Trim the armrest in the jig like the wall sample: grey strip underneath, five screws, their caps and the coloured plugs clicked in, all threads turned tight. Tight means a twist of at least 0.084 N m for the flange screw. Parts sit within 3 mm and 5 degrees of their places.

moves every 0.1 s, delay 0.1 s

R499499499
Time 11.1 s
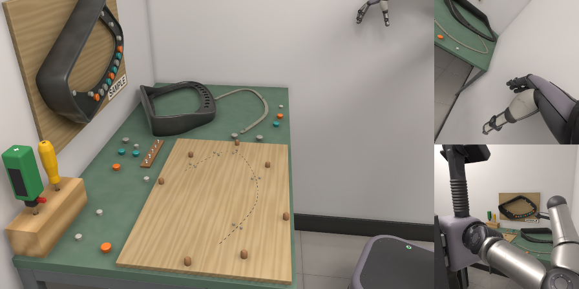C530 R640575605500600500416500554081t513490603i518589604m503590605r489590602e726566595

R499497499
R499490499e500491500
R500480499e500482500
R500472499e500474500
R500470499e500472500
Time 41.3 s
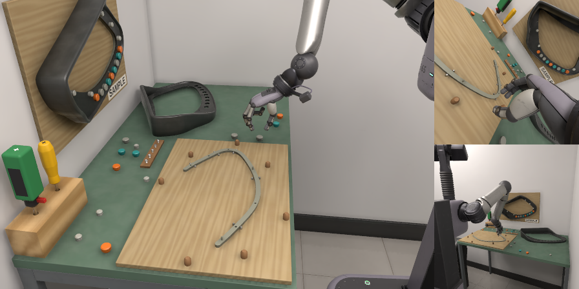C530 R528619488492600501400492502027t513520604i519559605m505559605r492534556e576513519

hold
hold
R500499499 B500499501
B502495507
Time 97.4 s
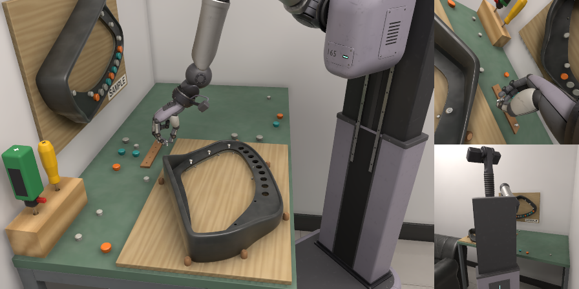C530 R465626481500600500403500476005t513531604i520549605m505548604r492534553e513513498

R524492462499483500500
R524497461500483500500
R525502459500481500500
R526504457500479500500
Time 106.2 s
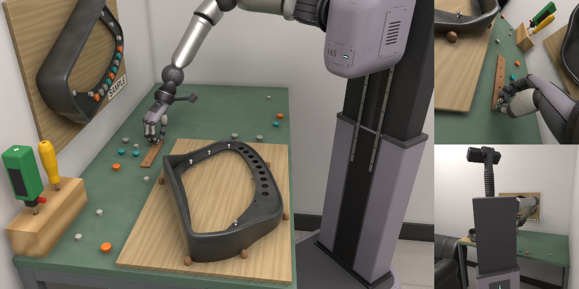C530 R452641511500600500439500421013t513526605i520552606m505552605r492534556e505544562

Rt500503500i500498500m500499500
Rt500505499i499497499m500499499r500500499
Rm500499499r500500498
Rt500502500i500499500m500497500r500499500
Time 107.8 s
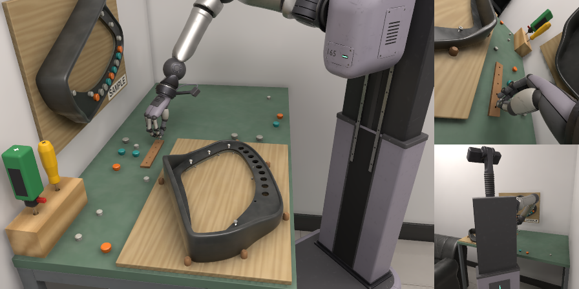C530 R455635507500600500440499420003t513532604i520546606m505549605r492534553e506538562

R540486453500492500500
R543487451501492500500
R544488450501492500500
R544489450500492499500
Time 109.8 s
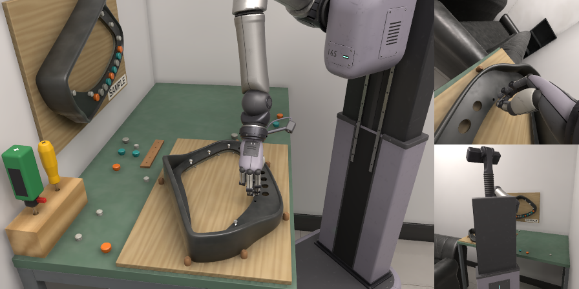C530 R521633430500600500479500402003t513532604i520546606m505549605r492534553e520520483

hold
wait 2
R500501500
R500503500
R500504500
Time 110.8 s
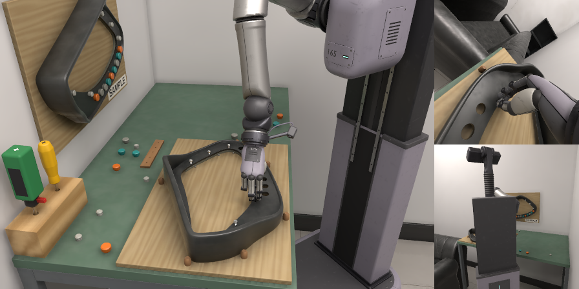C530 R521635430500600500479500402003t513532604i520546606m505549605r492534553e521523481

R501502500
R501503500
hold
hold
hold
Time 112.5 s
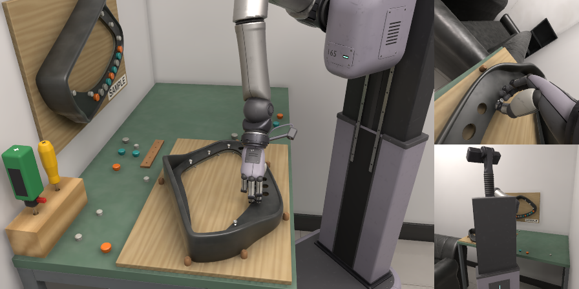C530 R521636430500600500479500402012t513527605i520552605m505552605r492534555e520523481

hold
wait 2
Rt500498500i500502500m500501500
R501499500t500491501i500511502m500506501r500499504
Rt500478502i499522502m500518503r499500521
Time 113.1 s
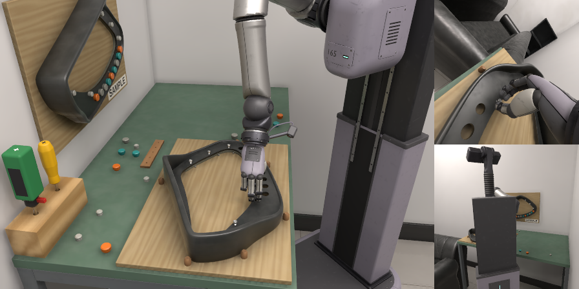C530 R521635430500600500479500402013t513527605i520552605m505552605r492534555e521522481

Rt500469500i499531500m499528502r498522542
Rt500470497i497527497m498528500r498546543
Rm498519498r499555527
Rm499513498r500534508
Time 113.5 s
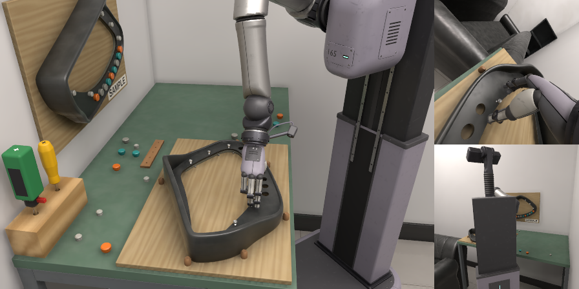C530 R521635430500600500479500402068t513499606i519582606m505577608r490549595e521522481

Rr500516499
Rt500499500m500504499r500508498
hold
hold
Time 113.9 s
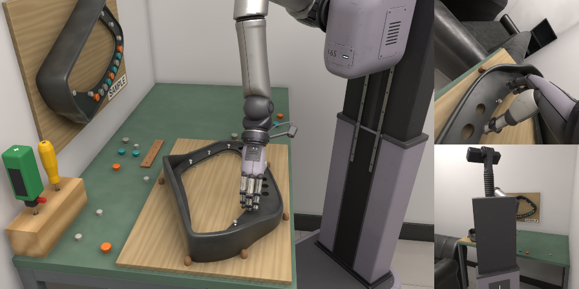C530 R521635430500600500479500402081t513489603i517588605m504590606r490586603e521522481

hold
R492493509500505500500t500512501i500492500m500491500r500491500e495494508
R482486519499510501500i500488500m500488500r500488500
R470478531498515502500t500511501i500488500m500488500r500488500
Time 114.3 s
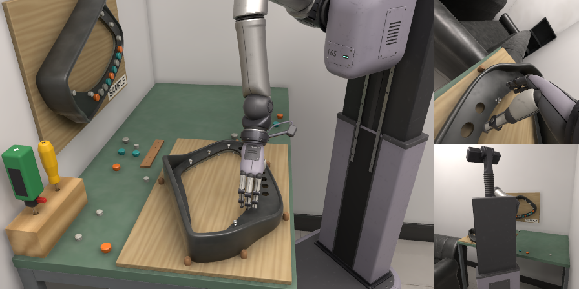C530 R520634431500600500477500403077t513495604i517583606m504586605r490586602e520522481

R463474539498519503500t500506500i500496500m500489500r500489500
R459470544498521503500i500499500m500499500r500493500
R458469545498522503500t500503500i500496500m500497500r500497500
R457469545498523503500i500497500r500498500
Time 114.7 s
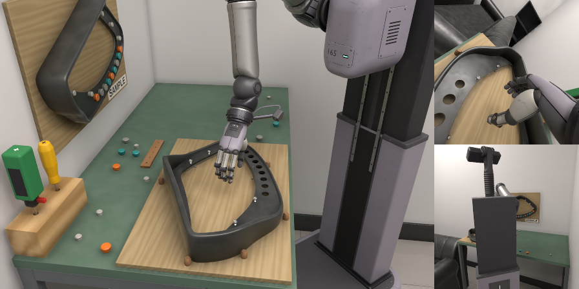C530 R507625444496600498457496410060t513503605i517576605m504575605r490573602e518514490

R457469545498523503500t500502500r500499500
R457469545498523503500t500501500i500499500m499500500
R457468545498522503500t500502500i500498500m500499500
R457468545498522503500t500502500m500498500
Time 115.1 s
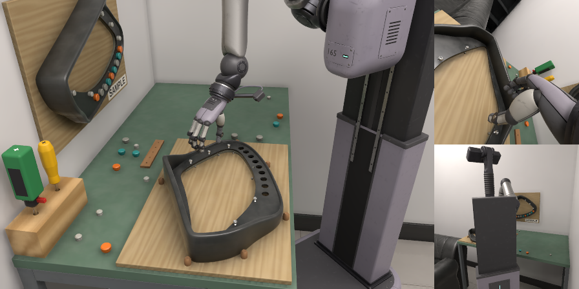C530 R492615459492600496435492425056t513505605i517573605m503574605r490572602e517504502

R458469545498522503500t500502500m500499500
R458469545499522503500m500498500
R458469544499522503500
R457468544498523503500
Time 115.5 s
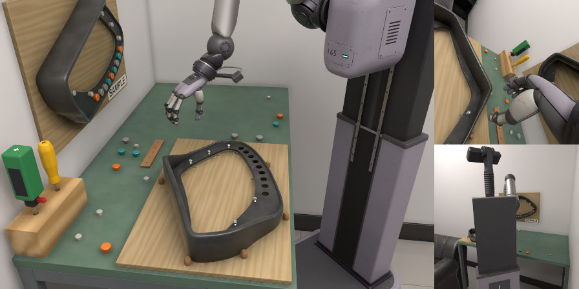C530 R477604474488599496418488444053t513507605i517571605m503573605r490572602e520497512

R457468544498523503500
R457468544498523503500
R457468544498522503500
R457469544498522503500
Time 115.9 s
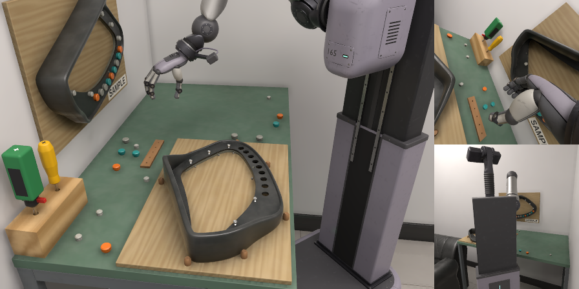C530 R462594489485599497406485468052t513507605i517571605m503572605r490572602e524492518

R458469544498522503500
R458469544498523503500
R459469542499522503500
R465473536499519503500
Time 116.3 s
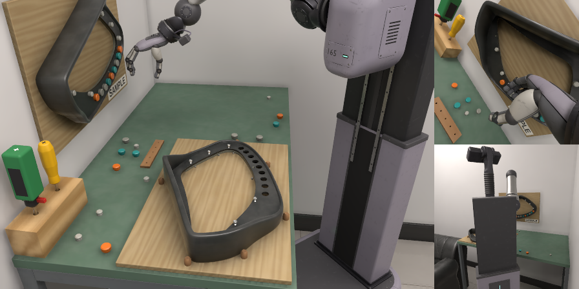C530 R447584504481598499402481494052t513507605i517571605m503572605r490572602e527490517

R473478527499514502500
R484487516500509502500
hold
R498497502
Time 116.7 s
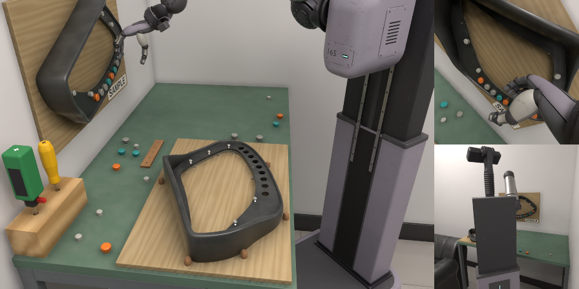C530 R438577513479598501403479510052t513507605i517571605m503572605r490572602e527491512

hold
hold
hold
B502502503
B510509513
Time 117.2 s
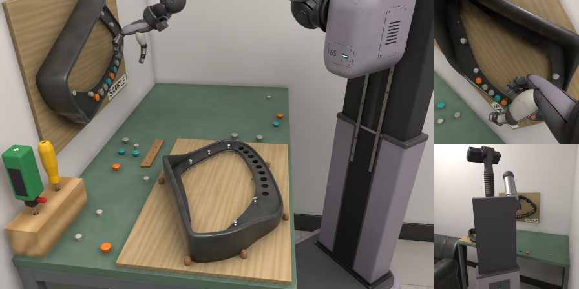C530 R438577514479598501403479510052t513507605i517571605m503572605r490572602e527491511

B520518527
R500500494 B530527542
B537534553
B543540560
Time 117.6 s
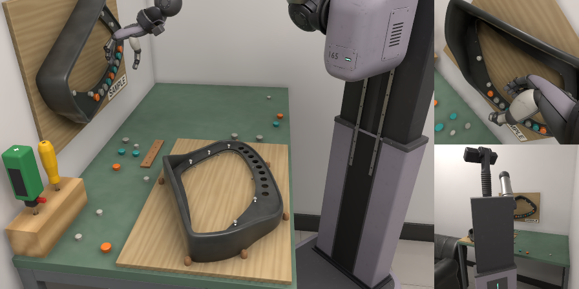C530 R435577493478598499402479503052t513507605i517571605m503572605r490572602e524491496

B545543564
B545544565
B543541563
B539536556
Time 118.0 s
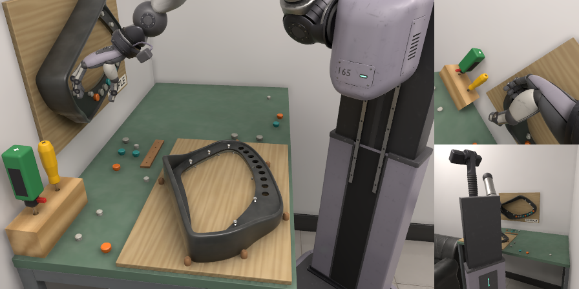C530 R434577436479598496403479485052t513507605i517571605m503572605r490572602e522491456

B532530546
B523522533
B513512519
hold
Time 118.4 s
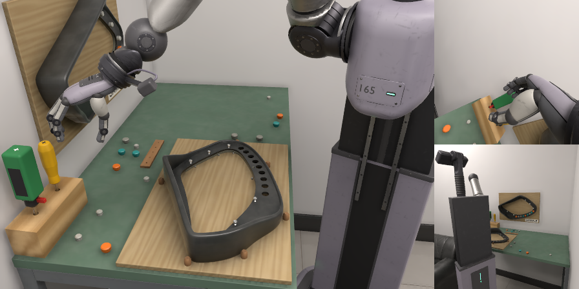C530 R441577393480598494407479471052t513507605i517571605m503572605r490572602e524491427

hold
hold
hold
hold
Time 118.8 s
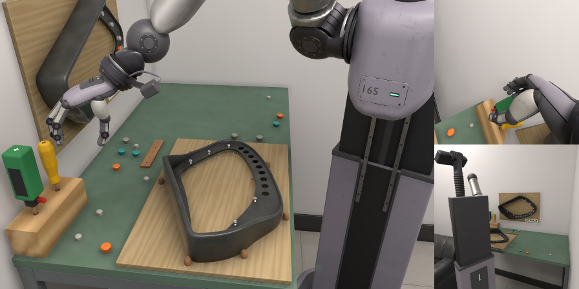C530 R442577392480598493407479471052t513507605i517571605m503572605r490572602e525491425

hold
hold
hold
R490500504500504501500
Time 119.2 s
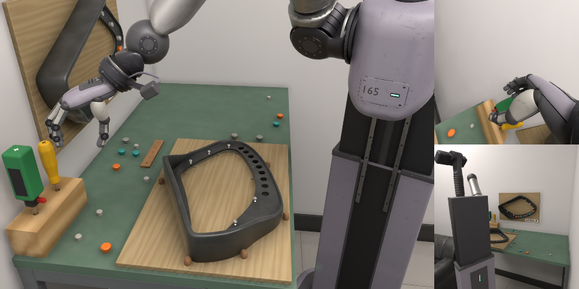C530 R442577391480598493407479470052t513507605i517571605m503572605r490572602e524491425

R477501508500509502500
R461502514500515502500
R450503519500519503500
R444503521500522503500
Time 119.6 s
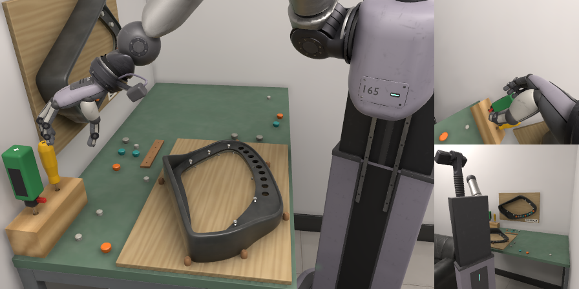C530 R435577394478597495405478479052t513507605i517571605m503572605r490572602e523495420

R443503522500522504500
R447503519499522504500
R454504516499520504500
R465506512500515504500
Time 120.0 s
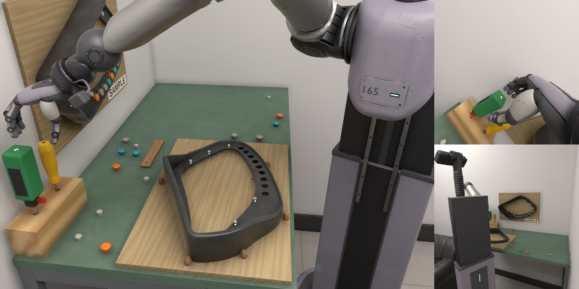C530 R416579401475597500403475503052t513507605i517571605m503572605r490572602e517511408

R476507508500509503500
R487505505
R494502503
R499500502
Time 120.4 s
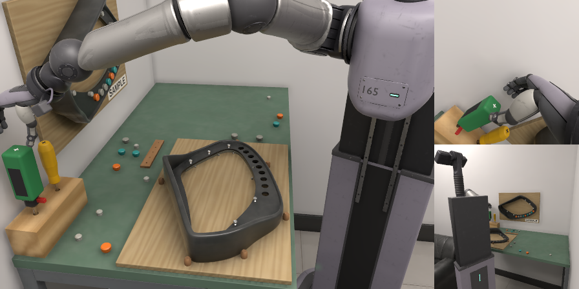C530 R405581404472596504405472516052t513507605i517571605m503572605r490572602e512525404

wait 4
R502498500
hold
hold
R501509501
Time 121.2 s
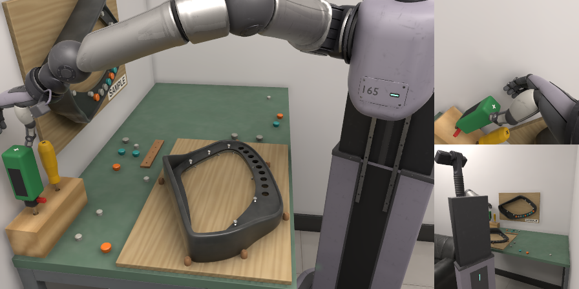C530 R405582405472596503406472517052t513507605i517571605m503572605r490572602e511526404

R501520501
R501528501
R501527500500500499500
R502522500500500497500
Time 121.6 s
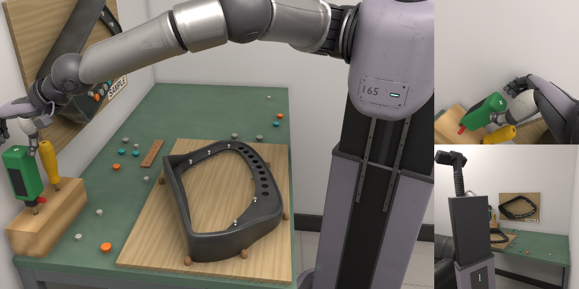C530 R405588405472596503406472517052t513507605i517571605m503572605r490572602e511528404

R504518500499500493500
R505516500499500489500
R505515500498500486500
R503513500498500486500
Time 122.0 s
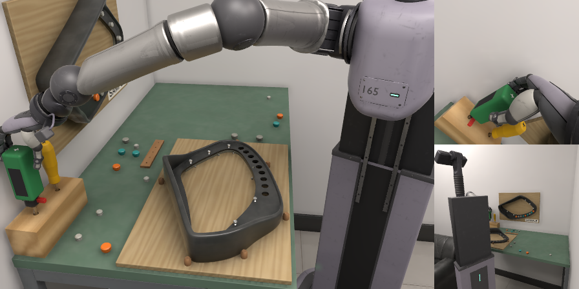C530 R406595405480598503403480517052t513507605i517571605m503572605r490572602e508531405

R502510500498500488500
R501507500
R502503500499500496500
hold
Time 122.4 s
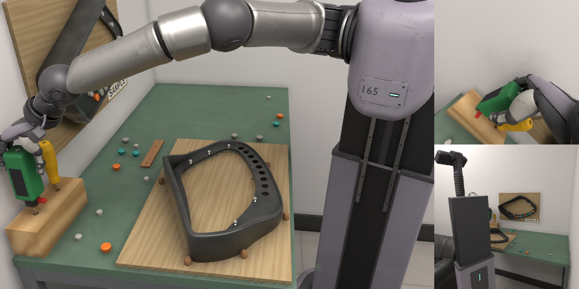C530 R406599405493600501402493517053t513507605i517572605m503572605r490572602e504533409

R502499500i501499500
Rm500499500r499500500
hold
R501500500t500508500i500499500m500499500
R500502500t500503500i500497500r500499500
R500504501t501514499i499491500m500495500r501498500
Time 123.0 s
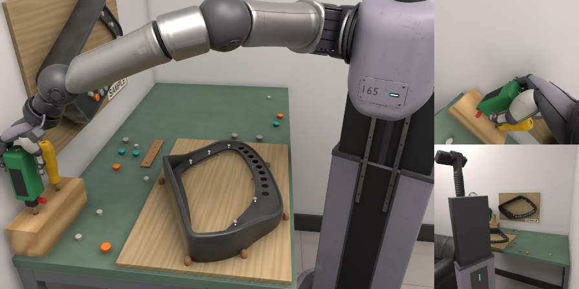C530 R406599404494600501402494517052t513508605i518572605m503572605r489573602e503533410

R499505501t502524495i499483499m500492499r501496500
R500504501t503533490i499479497m500489498r501495500
R501503500r500495500
Rt503530488i500475494m500486497r500495500
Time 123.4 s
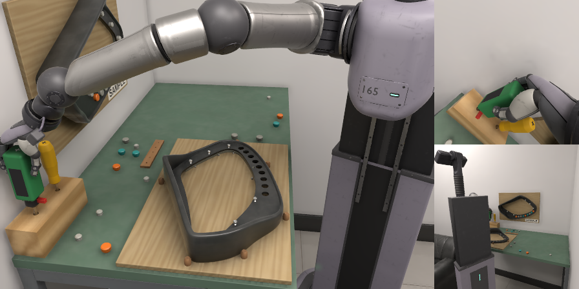C530 R406600405494600501402494517037t513519604i518568605m503569605r490570602e502534410

Rt503530488m500485497
R501497500501499500500r500495499
R502486500502497500500i499477495m500487498
R504471499503497501500t502529490i499478496m501488498
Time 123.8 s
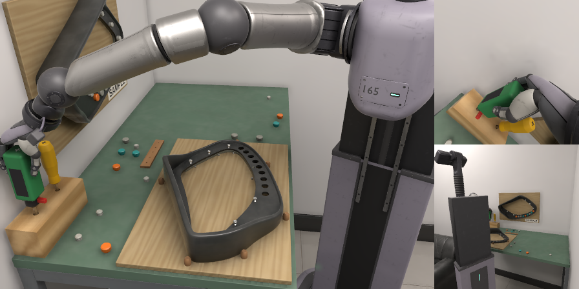C530 R405600405493600501402493517036t513519604i518567605m503567605r490568602e502534410

R504454498502497501500t502527491i499481496m501490498
R506448498t501524493i499483497m500491498r500497500
R506453499t501520494i499485497m500493498r500498500
R504467500t500517496i499487498m500494499r500499500
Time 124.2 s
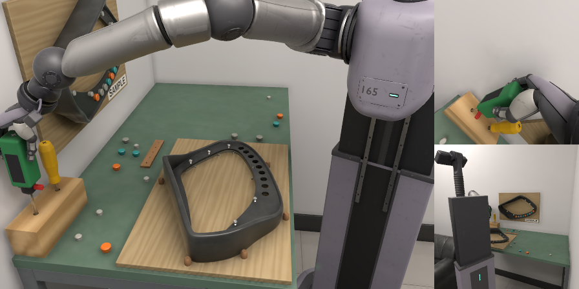C530 R406589404493600503401493513036t514517604i518566605m504567605r489567602e505527410

R502481500t500515496i500489498
Rm500495499
Rt500518496
Rt501522494i499487498m500494498
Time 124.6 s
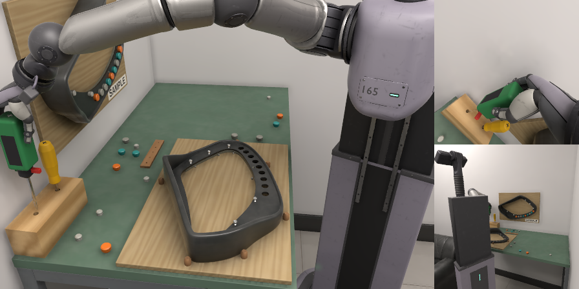C530 R407581404493600503401493513037t513516604i518566605m503566605r489567602e506523410

Rt501526492i499485497m500492498r501498500
R503497500t502527492i499484497
R509495496500499500500t502529491i500482496m500490498
R518492491500496500500t502528491e514490491
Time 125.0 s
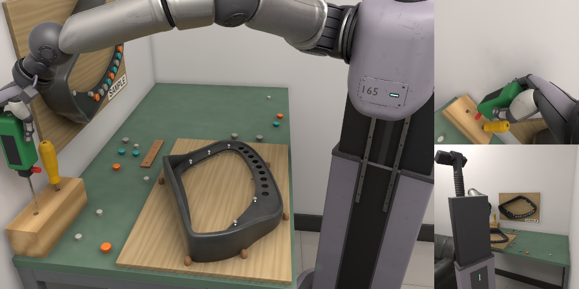C530 R407581404493600503401493513037t513517604i517565605m503566605r490567602e506523410

R531490483500490500500e524478489
R542489477500485500500t502525492i499483497m500491498e530467493
R550489472500482500500t501524493i499484497r500498500e534460498
R554490470500481499500t501522494i499485497m501492498e534459503
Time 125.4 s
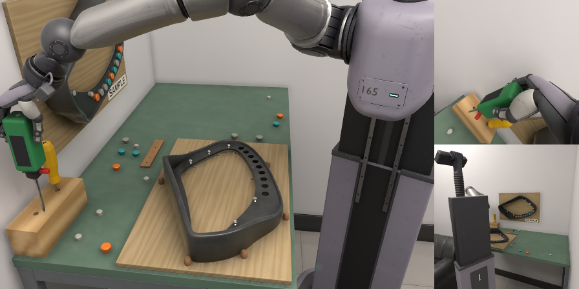C530 R415579399493600502400493504036t513517604i518565605m503566605r490567602e513517407

R555490469500480499500t501521494i500486497e533461507
R556491469500480499500t501520495i500486498m501493499
R556491469500480499500i500487498
R554491470500481499500t501519495r500499500
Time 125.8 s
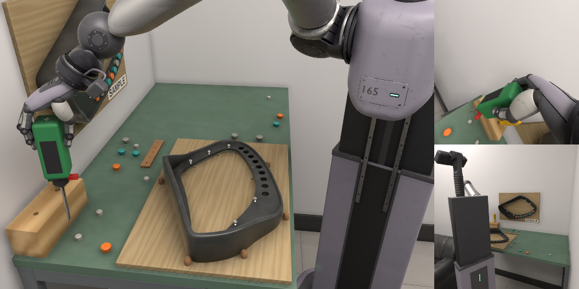C530 R432577389493600501402494482037t513516604i518565605m504566605r490567602e524503409

R545491475500484499500
R535493481500488499500i499488498
R521495489500492499500t501520495
R511497494t501522494i499487497
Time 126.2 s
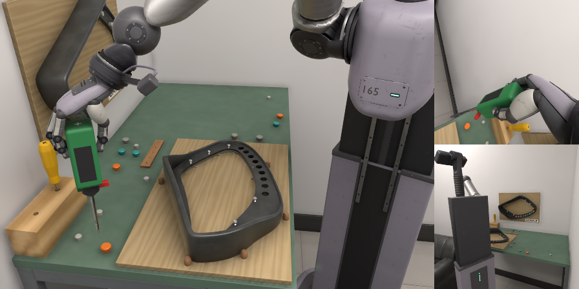C530 R448575380494600500407494463037t513516604i518565605m504566606r490567602e532495413

hold
hold
hold
Rt502523494i500486498m500492498 B499500499
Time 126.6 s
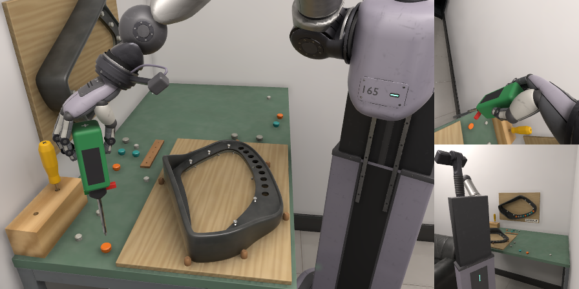C530 R450574379495600499409495460037t513516604i517565605m504566606r490567602e533494414

Rr500498500 B495504491
B486510477
Rt501523494 B476518461
Rt501521494 B467525447
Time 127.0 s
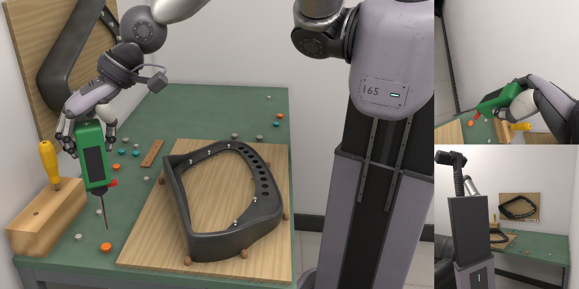C530 R450575384495600500407496462037t514516604i518565606m504566606r490566603e535494417

B462530437
B459533431
B458534430
B460533433
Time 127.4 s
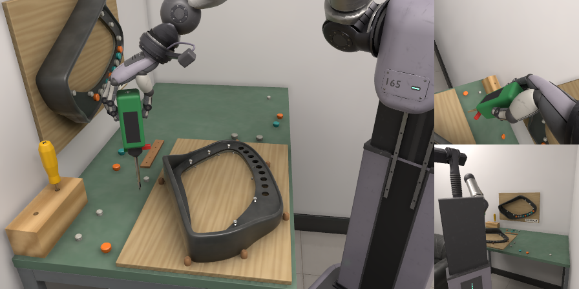C530 R461574416495600500402495479037t514516604i518565606m504566606r489566603e550494434

B465529440
Rt500520495i500487498m500493498 B471523451
B480515465
B490508482
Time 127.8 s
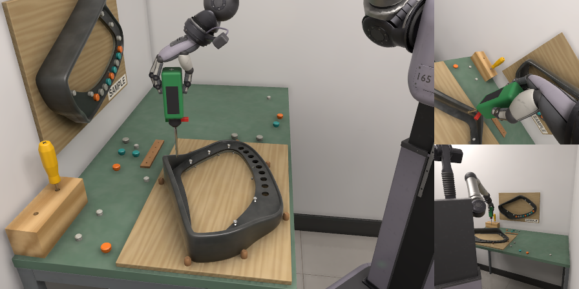C530 R478574446495600501400495497037t514516604i518565606m504566606r489566603e567494448

hold
hold
hold
hold
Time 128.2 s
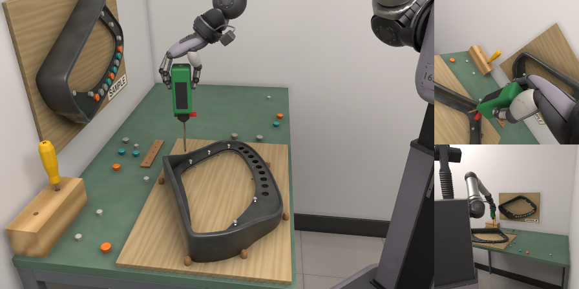C530 R480574450495600501400495500037t513516604i518565606m504566606r489566603e570494450

hold
hold
hold
R502499497500499500500
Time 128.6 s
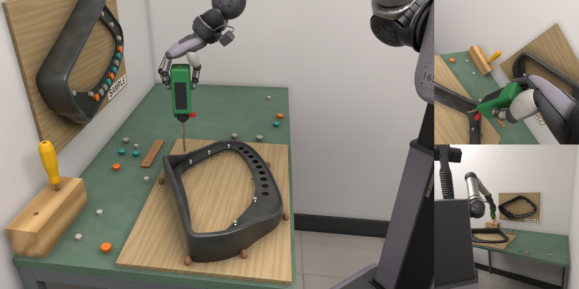C530 R480574451495600501400495500037t513516604i518565606m504566606r489566603e570494450

R510501488500496500500
R519505476500491500500
R529509462500486500500
R536512452500482499500
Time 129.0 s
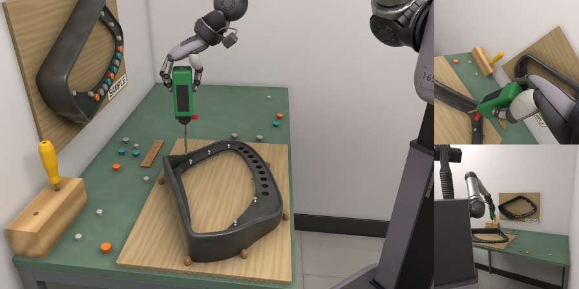C530 R482575447495600501400495496037t513516604i518565606m504566606r489566603e571493450

R539514446500480499500
R541514444500479499500
R541515443500479499500
R541515445499479499500
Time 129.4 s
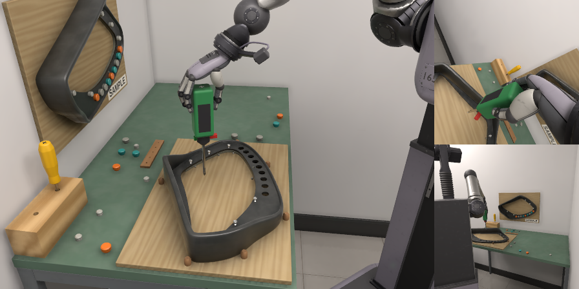C530 R494580431496600500403496475037t513516604i518565606m504566606r489566603e574490452

R536515451499480499500
R530514459499482499500
R522515470500488499500t502520495r501498499
R515515480500493500500
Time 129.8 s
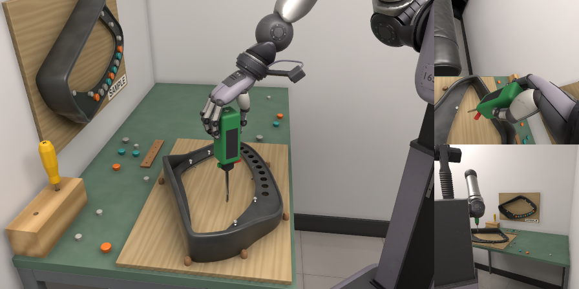C530 R506586414497600499412497453037t513516604i518565606m504566606r489566603e573490453

R509510489
R505505495t501521495i499487498r500499500
hold
hold
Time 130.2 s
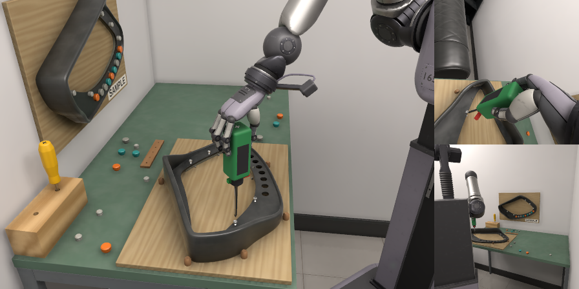C530 R510591409497600499415497448037t514516604i518565606m504565605r490566602e571492451

hold
R500500500499500500500
R500502500
R500503500
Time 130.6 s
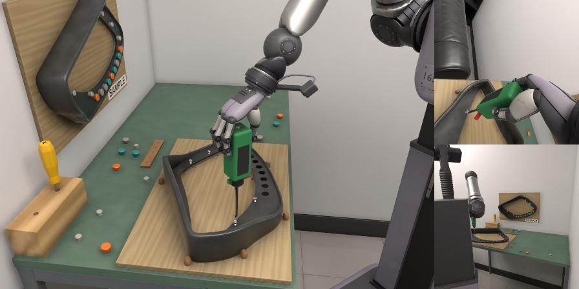C530 R510591408497600499415497448037t514516604i518565606m503565605r490566602e571492452

R500503500
R501502500t500520495i499488497
R501501500
R501502500
